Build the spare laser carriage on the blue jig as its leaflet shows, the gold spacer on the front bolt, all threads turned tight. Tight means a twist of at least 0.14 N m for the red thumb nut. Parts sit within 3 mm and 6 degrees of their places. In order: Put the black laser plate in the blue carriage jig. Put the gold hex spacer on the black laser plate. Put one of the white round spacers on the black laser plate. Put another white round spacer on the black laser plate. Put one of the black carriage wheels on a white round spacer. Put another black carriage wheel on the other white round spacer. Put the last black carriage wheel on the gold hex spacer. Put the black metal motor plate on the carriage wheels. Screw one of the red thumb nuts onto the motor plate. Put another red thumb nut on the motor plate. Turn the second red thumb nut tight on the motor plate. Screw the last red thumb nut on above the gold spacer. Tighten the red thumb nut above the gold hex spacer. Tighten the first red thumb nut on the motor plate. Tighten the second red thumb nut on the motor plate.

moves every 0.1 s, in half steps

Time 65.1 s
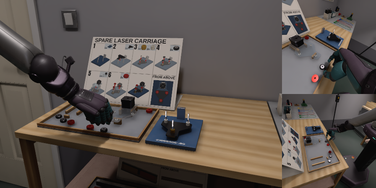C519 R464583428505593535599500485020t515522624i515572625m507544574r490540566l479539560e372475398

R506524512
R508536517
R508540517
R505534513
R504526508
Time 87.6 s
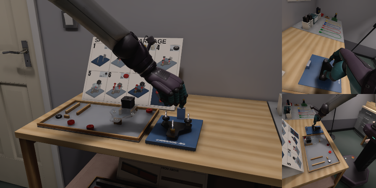C519 R520570432516594531589499455019t515523624i515571625m507543573r490540566l479539559e432467388

R362476531493452503500m500501501
R363484530493450503500
R366488529493448503500e434456476
R369494529496448502500e437464479
R371496528498448503500e439468480
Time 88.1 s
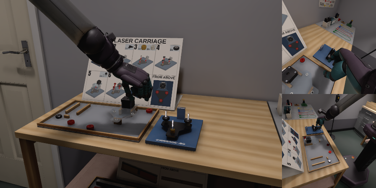C519 R493568439505595530599499487020t515523624i515571625m507544574r490540566l479539559e418456383

R371500528499448504500e440474481
R371502528499448504500
R370506530501446503500
R370508530503446502500
R368512530505448503500
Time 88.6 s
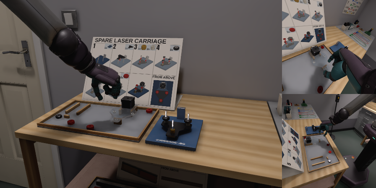C519 R467569445492595530597501524020t515523624i515571625m507544574r490540566l479539559e404453381

R365516531505448503500e371528532
R362518534507450505500e375536530
R363522537508450503500
R363530540508454503500
R366536539508458503500
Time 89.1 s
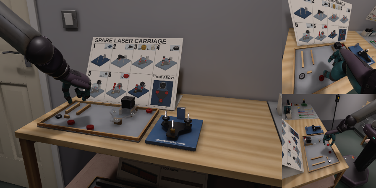C519 R441573451481594529585501552020t515523624i515571625m507544574r490540566l479539559e379460387

R380542537508466503500
R400546533506476502500
R431546526504486501500
R458540519
R482528509
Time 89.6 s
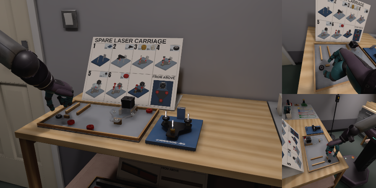C519 R422582458476593528576500565020t515523624i515571625m507544574r490540566l479539559e365471392

R492514504502498501500
R498504499
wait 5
R502498497
hold
hold
R499512502
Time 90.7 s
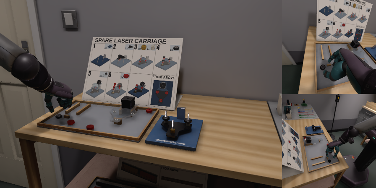C519 R422583459475592529575500566020t515523624i515571625m507544574r490540566l479539559e364473393

R497524508
R494536513
R493538514
R492534512
R493526507
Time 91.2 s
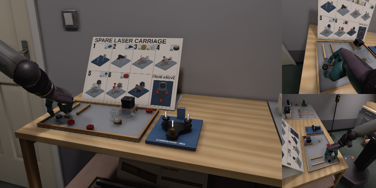C519 R420589461475592529575500566020t515523624i515571625m507544574r490540566l479539559e361479396

hold
hold
hold
R501500498
Rt500505500i500496500
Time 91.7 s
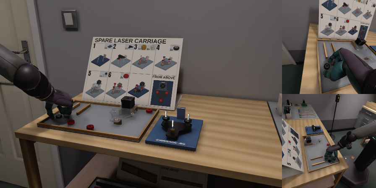C519 R420591462475592529575500566019t515523624i515571625m507544574r490540566l479539559e360482397

hold
Ri500496500
Rt500504500i500496500
Rt500504500i500496500
Rt500504500i500495500
Rt500500499i500499500
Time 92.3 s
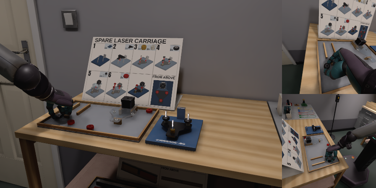C519 R420591462475592529575500566010t515529625i515565626m507544574r490540566l479539559e360482397

Rt500504499i501495499r500500499
Rt500509497i501491497m500500497r500500497l500500498
Rt501508498i501493498l501500497
Rt500504499i500497499m500500497r500500497
Rm500500497r500500497l500500498
